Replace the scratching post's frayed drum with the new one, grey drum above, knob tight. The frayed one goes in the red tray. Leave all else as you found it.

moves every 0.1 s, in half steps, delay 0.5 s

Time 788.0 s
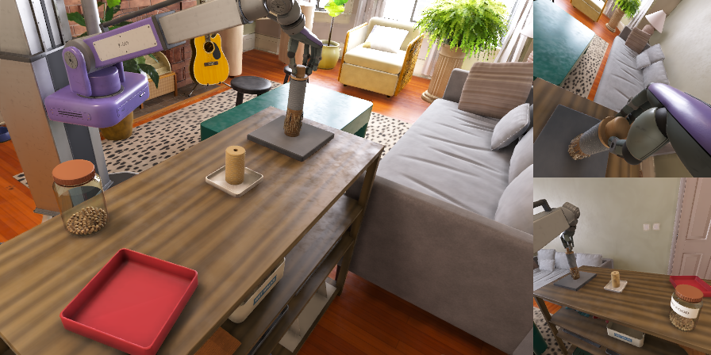C534 R532585522501600500577500564026t515526622i521568623m504566623r487561620l473564608e494545514

R501506501500572500500t500497500i500503500m501503500r500504500l500504500
R500506503500594500500t500495500i500505500m500507500r500507500l500506500
R503504503500604500500t500497500m500507499r500509500l500509500
R503502503500608500500i500502500r500509500
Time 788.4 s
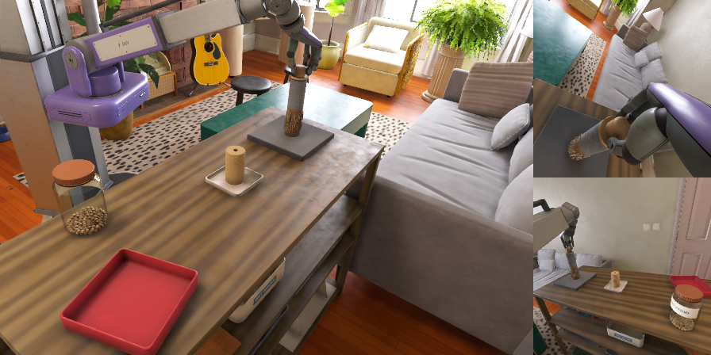C534 R532585522500600500580500560029t515524622i521570623m503567624r487562620l473565608e493545515

R501502501499608499500l500505500
R503502503497608500500t500501500
R503504503497608500500
R504504501499608501500
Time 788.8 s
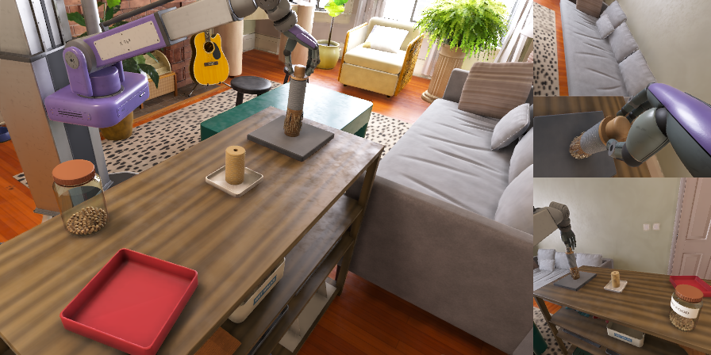C534 R532586522500600500600500501038t515520622i521574623m504573623r487569620l473571608e485546529

R504502501499606501500
R503502503499608501500
R503502503499606501500t500502500i500498500m500499500r500498500l500498500
R504502501497592503500t500506500i500494500m500495500r500494500l500495500
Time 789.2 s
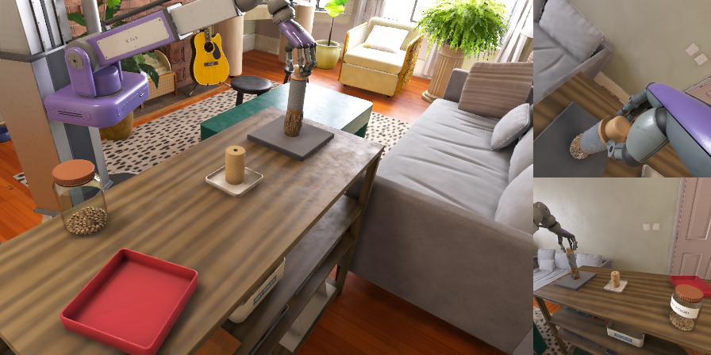C534 R531586522500600501569500428039t515521622i521575623m504575623r487575620l472576607e489547547

R503502503497572503500
R503504503499542501500t500505500i500494500m500495500r500494500l500494500
Rt501499500i500494500m500495500r500494500l500492500
Ri500499500m500495500r500494500
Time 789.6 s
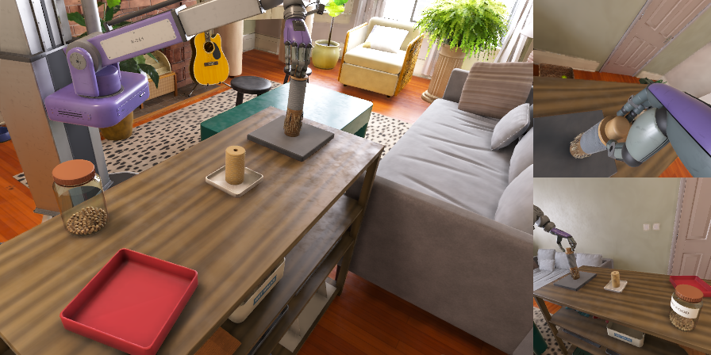C534 R532586522501600501488501401037t515522622i521573623m504574623r487574620l472575607e507546555

R501504501501500501500m500495500r500494500l500494500
R503504503m500498500r500494500
R503504503500494500500t501508499i500492499r500497500
R503504503500462500500t501513497i500489498m501498499l500499500
